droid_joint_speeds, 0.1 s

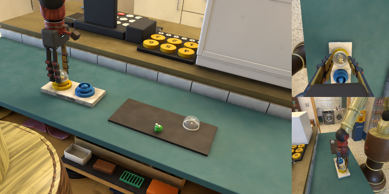R joints -25 28 33 84 -1 35 -70, 574 256 72, 1 0 -100, 100 10 1, 52. Torso joints 243. Camera -111 -365 568, 78 31 -55, 42 -91 8

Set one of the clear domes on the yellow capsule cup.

[0.00, 0.02, 0.00, -0.02, 0.00, -0.01, 0.00, 0.61, 0.000]
